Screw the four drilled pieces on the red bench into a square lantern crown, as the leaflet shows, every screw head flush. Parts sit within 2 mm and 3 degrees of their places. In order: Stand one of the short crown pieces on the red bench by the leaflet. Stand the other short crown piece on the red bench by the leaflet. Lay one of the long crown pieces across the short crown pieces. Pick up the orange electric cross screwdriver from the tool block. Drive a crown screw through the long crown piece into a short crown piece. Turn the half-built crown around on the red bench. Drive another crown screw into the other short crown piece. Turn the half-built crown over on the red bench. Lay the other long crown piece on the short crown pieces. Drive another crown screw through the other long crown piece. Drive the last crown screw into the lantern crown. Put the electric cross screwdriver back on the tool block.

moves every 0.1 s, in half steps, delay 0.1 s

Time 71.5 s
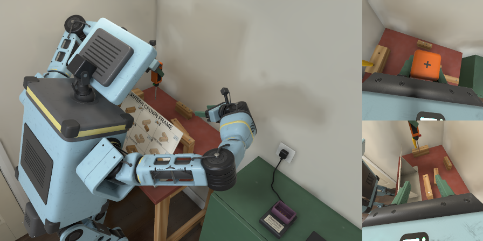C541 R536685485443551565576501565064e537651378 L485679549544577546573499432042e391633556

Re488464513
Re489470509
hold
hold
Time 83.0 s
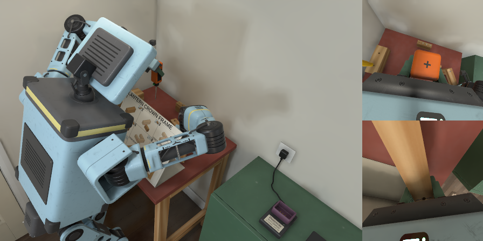C541 R520751484496599486597500477038e538666423 L486679549544577546573499432042e391633556

R521500495501464499500e501496496
R521498495501464499500e501494496
R521498495501462499500e501496496
R523498497503462500500
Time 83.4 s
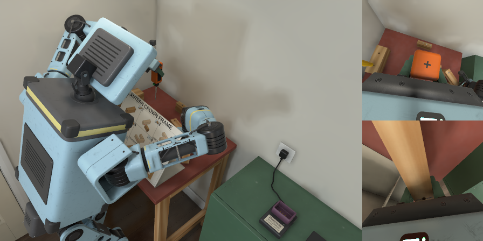C541 R526752483501599485600500509038e539665421 L485679549544577546573499432042e391634556

R523498499501462501500
R520498502500464500500
R518498504501464499500
R518498504501462499500
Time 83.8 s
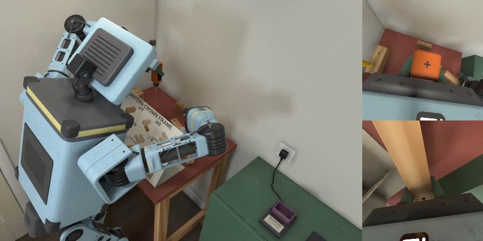C541 R530751483505599487593500536038e539666420 L486679549544577546573499432042e391633556

R518500504501462501500
R520500505501464501500
R518498504500466500500
R516498504501470499500
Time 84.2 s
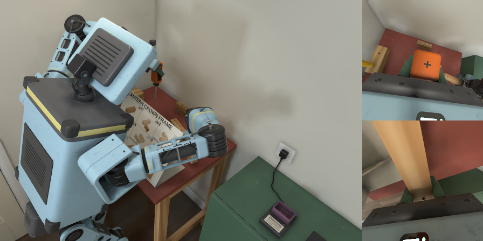C541 R534752484508599488580501561038e540667419 L486679549544577546573499432042e391633556

R509508503501482499500
R503516500501494501500
hold
R501502501
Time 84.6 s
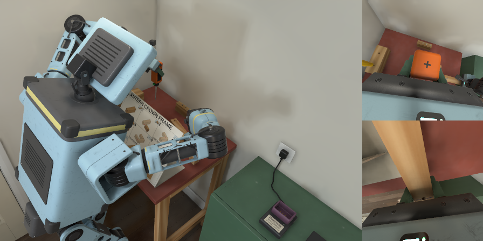C541 R536753484509599490574500567038e540668419 L485679549544577546573499432042e391633556

R500502500500500500500
hold
hold
hold
R500502500501498501526
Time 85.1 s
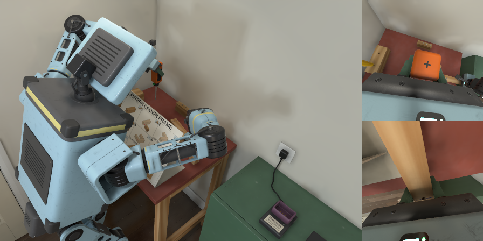C541 R536753484509599489574500567038e540668420 L485679549544577546573499432042e391633556

hold
R500502500500500500500
hold
hold
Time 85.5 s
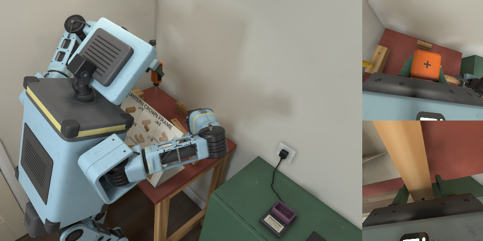C541 R536754484509599489574500567064e540668420 L486679549544577546573499432042e391633556

hold
R499476501
R496450504501500501500e497470494
R495430506504500504500e497462489
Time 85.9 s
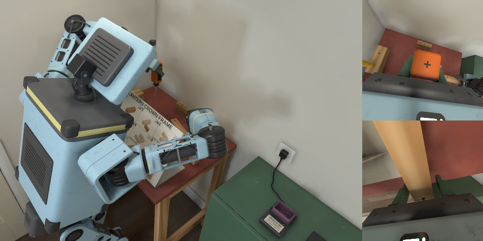C541 R536752485509599489574500567064e540668419 L486679549544577546573499432042e391634556

R495428506507500507500
R499456501516500515500
R503492494523500522500
R507514490526500525500
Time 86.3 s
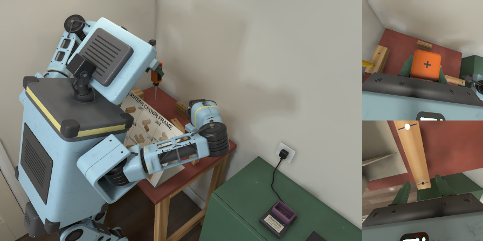C541 R535739486501600498574500567064e541663410 L485679549544577546573499432042e391633556

R508514491526500525500
R508512491526500525500
R508510491528500526500
R508512488528500526500
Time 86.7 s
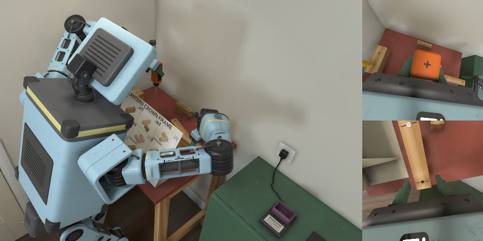C541 R536742484485598515574501567064e543669400 L486679549544577546573499432042e391633556

R510512487528500523500
R511510488528500523500
R511510488528500526500
R511510488528502526500
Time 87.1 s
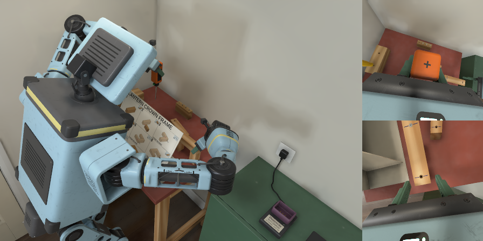C541 R538744481465586536574501568064e544680386 L485679549544577546573499432042e391633556

R511510488528502523500
R508508488528500523500
R510506490526500525500e494532478
R510506490526500525500
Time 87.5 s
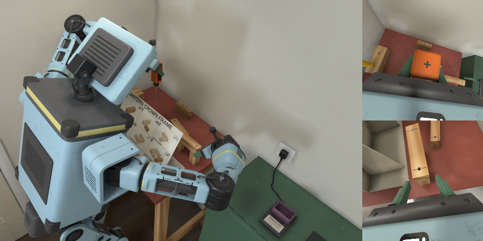C541 R540746479451570553574501567064e542688379 L485679549544577546573499432042e391634556

R510506490526500522500
R508504491520500516500
R505502494513500512500
R501500499507502507500
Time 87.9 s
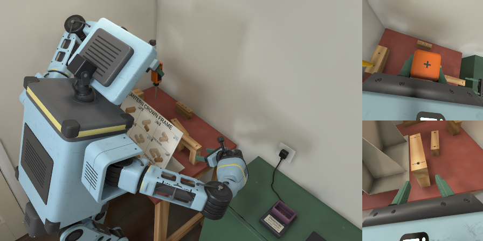C541 R543747477442552563574501567064e541694377 L486679549544577546573499432042e391634556

hold
hold
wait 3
R497500500500498500500
hold
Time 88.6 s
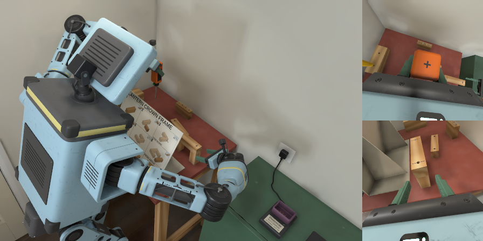C541 R543747477442550564575501567064e541695376 L486679549544577546573499432042e391634556

hold
hold
R492508509
R482516519
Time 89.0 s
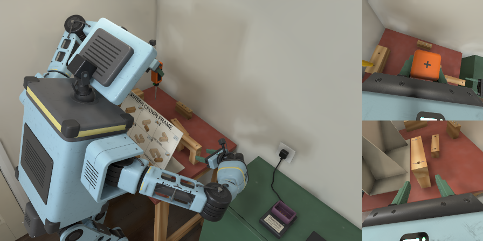C541 R542748478441550564574501567064e541695377 L486679549544577546573499432042e391634556

R472524526
R471524531
R475520526
R484514517
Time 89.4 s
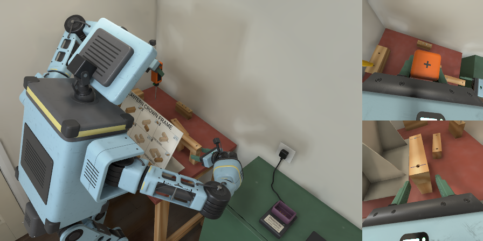C541 R537752483441550564574501567064e541697380 L485679549544577546573499432042e391634556

R492508509
hold
hold
R501498499500500500460
R500498500500500500460
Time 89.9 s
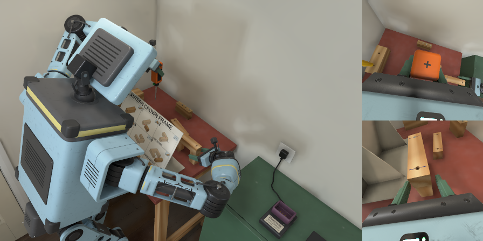C541 R535754485441550564574501567064e541699382 L485679549544577546573499432042e391634556

R500500500500500500460
R500500500500500500460
R500500500500500500490
R500500500500500500490
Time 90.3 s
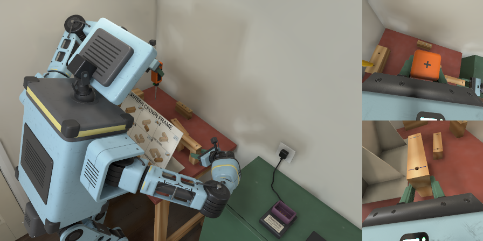C541 R535754485441550564574501567038e541699382 L485679549544577546573499432042e391634556

R500500500500500500490
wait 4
L513508512500496500500
L526520528500490500500
L542534543501484501500
L552538552501480501500
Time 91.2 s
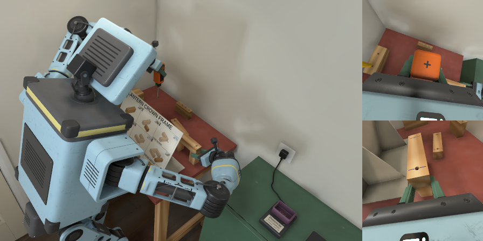C541 R535754485441550564574501567038e541699382 L491683555541577549578499437042e397636556

L558544558501478499500
L558546561501478499500
L558546561501478499500
L558544561501476499500e569532480
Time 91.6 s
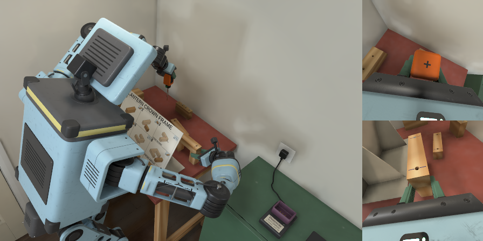C541 R535754485441550564574501567038e541699382 L503693568532577555587499451042e411643554

L558544558501476499500
L558544558501478499500
L557544556501478499500
L554540554501480499500
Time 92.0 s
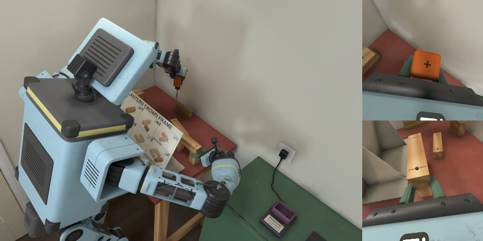C541 R535754485441550564574501567038e541699382 L514702579523577560593499464042e423650550

L542530540501484501500
L528520529501490501500
L515508514501494499500
hold
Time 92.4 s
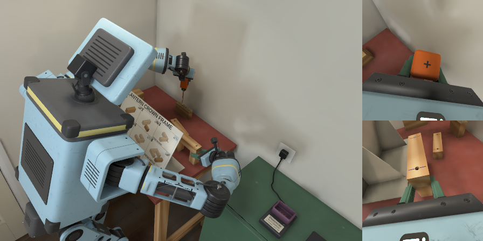C541 R535754485441550564574501567038e541699382 L522708587516577562597500475042e437660542

hold
hold
L499508501
L499520501
L499522501
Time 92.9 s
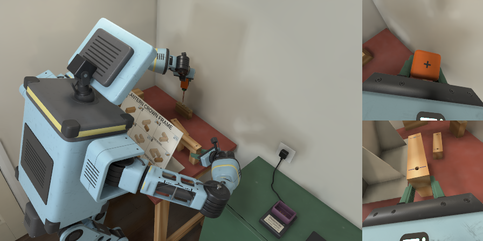C541 R535754485441550564574501567038e541699382 L522710587516576562597499475042e437662541

L500516500
L500512500
L500514500
hold
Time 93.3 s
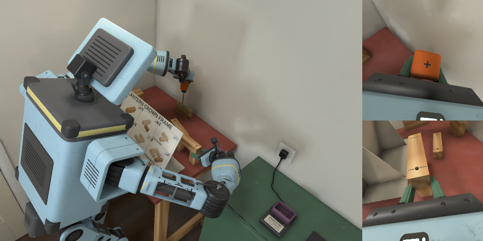C541 R535754485441550564574501567038e541699382 L522713587517577562597499475042e437663542

hold
hold
L500496500
L500484500
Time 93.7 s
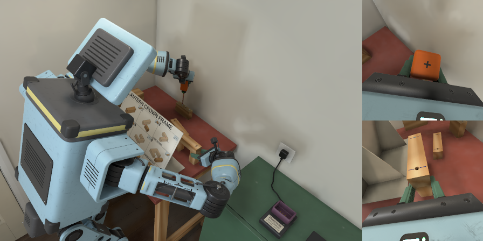C541 R535754485441550564574501567038e541699382 L522713588517576562597499475042e438664542

L500470500
L500458500
L500460497
L500464497
